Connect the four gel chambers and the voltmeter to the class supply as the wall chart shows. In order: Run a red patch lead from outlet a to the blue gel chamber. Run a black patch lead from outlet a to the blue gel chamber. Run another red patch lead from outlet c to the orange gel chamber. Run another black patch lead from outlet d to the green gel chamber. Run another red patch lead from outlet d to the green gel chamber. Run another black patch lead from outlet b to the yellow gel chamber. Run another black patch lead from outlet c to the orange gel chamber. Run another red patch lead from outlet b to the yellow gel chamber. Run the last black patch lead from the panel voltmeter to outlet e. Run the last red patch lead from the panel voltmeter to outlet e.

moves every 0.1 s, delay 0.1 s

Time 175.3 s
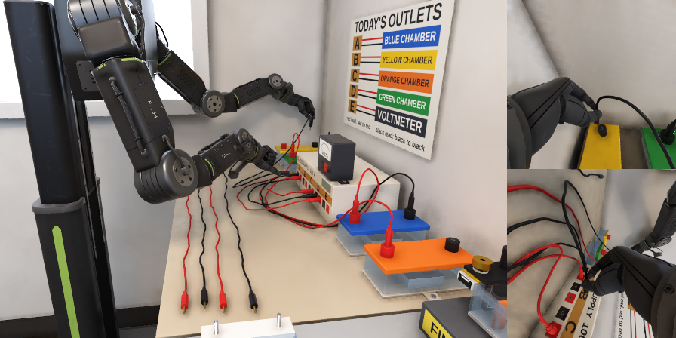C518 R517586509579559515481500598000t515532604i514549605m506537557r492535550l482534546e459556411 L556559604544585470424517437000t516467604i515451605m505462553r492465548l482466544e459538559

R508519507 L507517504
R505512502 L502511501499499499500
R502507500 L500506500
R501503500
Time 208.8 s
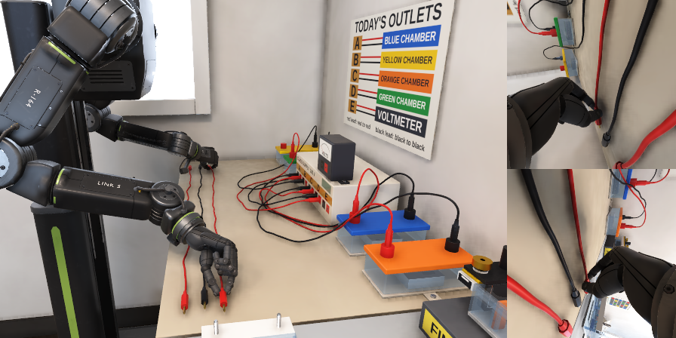C518 R486601385515564425599496517000t513530604i513547605m505537557r492534551l482534546e389545398 L457601573491564576401504484000t518467603i514451606m506463557r492465550l482466545e368546536

hold
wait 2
Rt505509498i501495499l500500499
hold
Rt505508497i502495498
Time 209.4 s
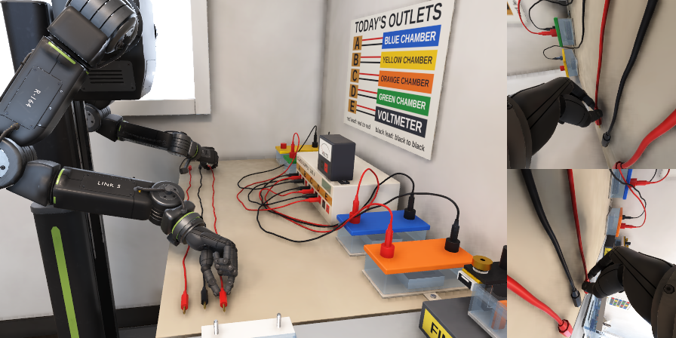C518 R486601385515564425599496517000t513530604i513547605m505537557r492534551l482534546e389545398 L457601573491564576401504484000t518467604i515451606m506463557r492465550l482466545e368546536

Rt503506498i502493497
Rt500505498
Rt498505499i500494498
Rt497505498
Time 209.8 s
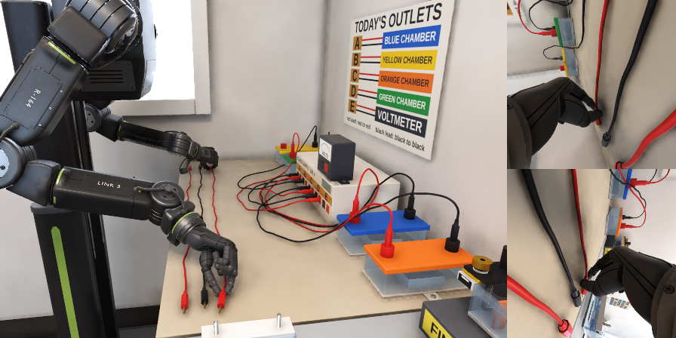C518 R486601385515564425599496517000t518531604i515547605m505537557r492534550l482534545e389545398 L457601573491564576401504484000t518467604i515451606m506463557r492465550l482466545e368546536

hold
hold
R501485505500497500500t501505498 L503486500498499499500
R503471513500493500500t502505498 L506472501495498497500
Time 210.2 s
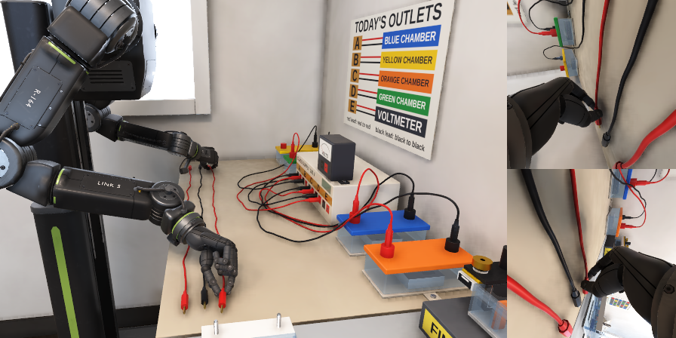C518 R486601385515564425599496517000t515531604i514548605m505537557r492534550l482534545e389545398 L457601573491564576401504484000t518467604i515451606m506463557r492465550l482466545e368546536

R505460526500487500500 L512460502490496494500t499494498
R508458540499482499500 L519456503486495492500
R510462551499478499500e502493482 L525456503483494490500
R512468558499477499500t499505498e509499484 L530458504482494489500t499493498
